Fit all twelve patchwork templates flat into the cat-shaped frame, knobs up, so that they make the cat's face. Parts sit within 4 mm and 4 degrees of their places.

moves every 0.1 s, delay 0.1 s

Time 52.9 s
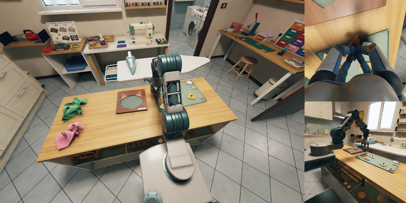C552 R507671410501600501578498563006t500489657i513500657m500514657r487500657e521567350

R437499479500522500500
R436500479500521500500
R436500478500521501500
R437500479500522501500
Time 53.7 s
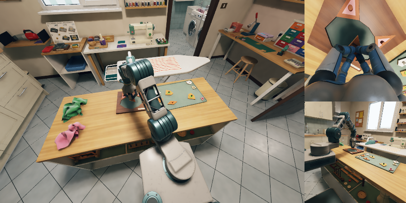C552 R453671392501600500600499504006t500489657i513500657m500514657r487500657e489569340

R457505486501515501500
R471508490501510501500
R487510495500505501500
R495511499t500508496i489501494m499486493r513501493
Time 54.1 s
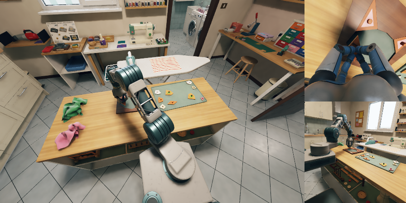C552 R438673387501600501599499485006t500489657i513500657m500514657r487500657e477573337

R499508501t500507497i491501495m499489494r511501495
R500505500500500500500i491501495m499489494r511501495
Ri491501495m499489494
Ri490501495m499489494r511501494
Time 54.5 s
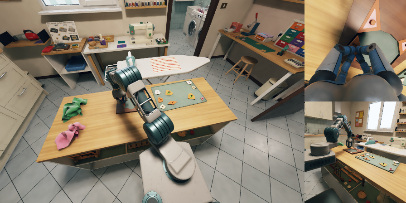C552 R436677386501600500599499483007t500488658i513500657m500514657r487500658e475575338

hold
hold
hold
R500500500500501500500
R500502500
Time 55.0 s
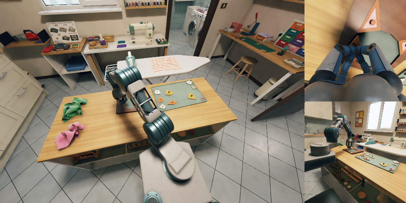C552 R436677386501600500599499483007t500488658i513500657m500514657r487500658e475575338

R499504500
R500504500
R500504500
R500505500
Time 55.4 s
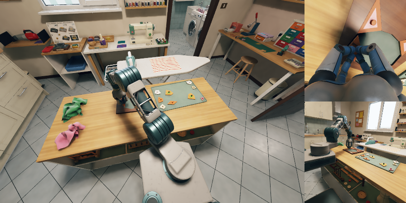C552 R436678386501600500598499482007t500488658i513500657m500514657r487500658e475576338

R499505500
R498504499
R498502498
R498501499
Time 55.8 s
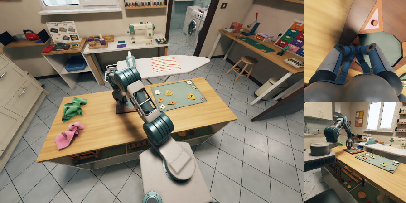C552 R436680386501600500598499482007t500488658i513500657m500514657r487500658e474577339

R499501500
R500501500
Rt500507496i489501494m499488494r511501494
Rt500508495i488501493m499486493r513501493
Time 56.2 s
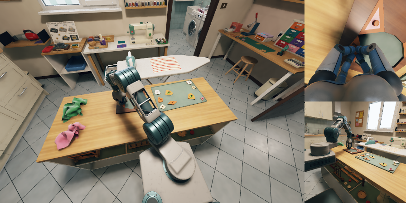C552 R435680386501600500598499482007t500489658i513500657m500515657r487500658e474577339

Ri488501493m499486493r513501493
Rt500506497i491501495m499490495r510501495
Rt500502500i497500499m500497499r503500499
Rt500499500i501500500m500501500r499500500
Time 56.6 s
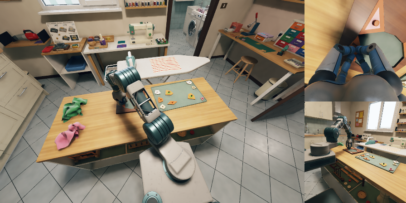C552 R435681386501600500598499482007t500488657i513500657m500514657r487500658e474577339

Rt500497500i503500500m500503500r497500500
Rt500495500i505500500m500505500r495500500
Rt500491500i508500500m500508500r492500500
Rt500493500i506500500m500505500r492500500
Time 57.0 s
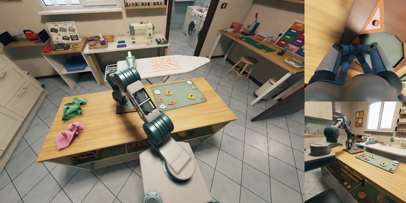C552 R435681386501600500598499483013t500486658i516500657m500517658r485500658e474577339

Rt500495500i502500500m500501500r493500500
R500499500t500499500r497500500
R500496500r501500500
R501491500
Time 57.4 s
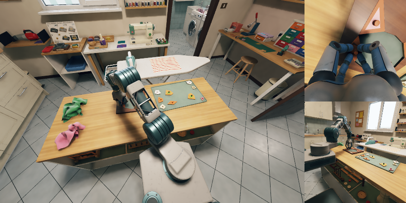C552 R435680386501600500598499483023t500479657i521500657m500521658r477500658e474577339

R505483500500498500500
R511478500500495500500
R526481501500488500500
R542489502500480500500
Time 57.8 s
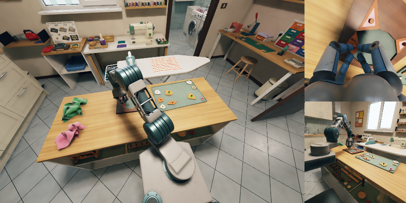C552 R438673386501600501599499488023t500479657i520500657m500521658r479500657e477573337

R557496503499474500500e539481503
R565499503499470499500e543482504
R568500503499468499500
R567499502499467500500
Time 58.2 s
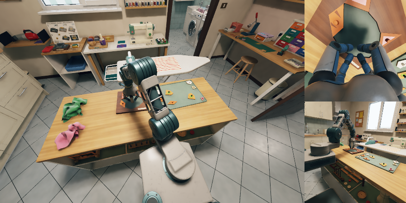C552 R459671387501600501598499521023t500479657i520500657m500521658r479500657e492565337

R568500502499467500500
R568500502499467499500
R568500502500467499500
R568500503500467500500
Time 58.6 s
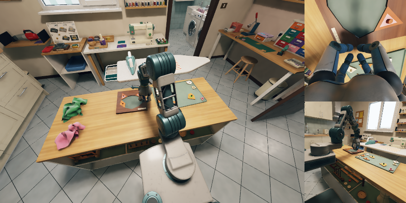C552 R491671388501600501573499569023t500479657i520500657m500521658r479500657e510559337

R568500503499468500500
R568500503499468499500
R568500502499467499500
R567500502499468499500
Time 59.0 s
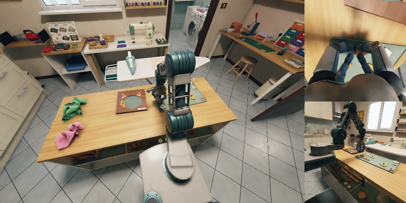C552 R520671389500600501533499594023t500479657i520500657m500521658r479500657e528557337

R562504502499470500500
R554509502500474500500
R538514502500482500500
R521518501500490499500
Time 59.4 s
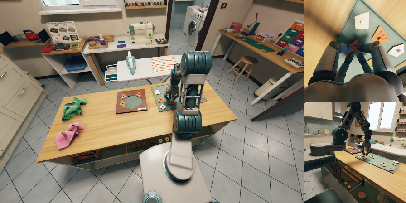C552 R545674389499600500493500600023t500479657i520500657m500521658r479500657e544558338

R508518501500495499500
R502516501
R501510500
R500505500
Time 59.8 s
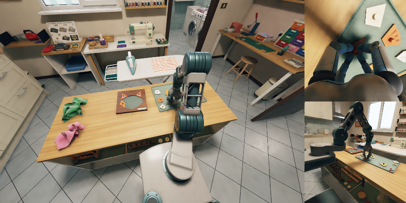C552 R548681390500600499486500599023t500479657i520500657m500521658r479500657e547561342

hold
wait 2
Rt500505500i496500500m500495500r505500500
hold
Rt500505500i496500500m500495500r505500500
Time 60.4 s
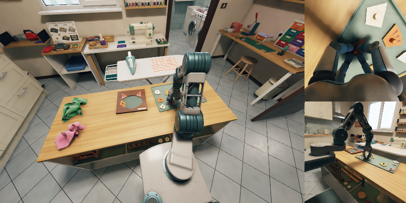C552 R548682390500600500486500599021t500480658i520500657m500520658r480500658e547562343

Rt500505500i495500500m500495500r505500500
Rt500505500m500495500r505500500
Rt500505500i495500500m500495500r505500500
Rt500501499i499500499m500498499r501500499
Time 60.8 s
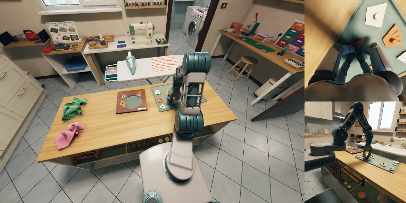C552 R548682390500600500486500599009t500486658i515500658m500514658r486500658e547562343

R500501500t500505497i493500497m500492496r507500496
Rt500508495i488500493m500487492r512500493
Rt500511494i485500491m500484490r516500491
Ri486500492m500484491r515500492
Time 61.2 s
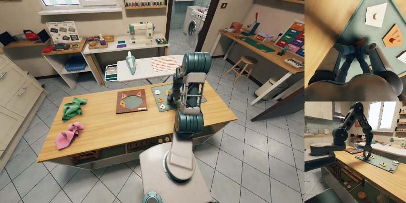C552 R548682390500600500486500599007t500487657i514500657m500513658r487500657e547562343

hold
Rm500485492
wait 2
R500496500
R499490500
R497481500500502500500
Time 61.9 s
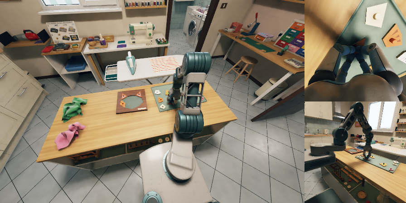C552 R548681390500600500486500599006t500487657i513500657m500513657r488500657e547561343

R492475500500506500500
R482478500500515500500
R470485500500524500500
R459493501500532500500
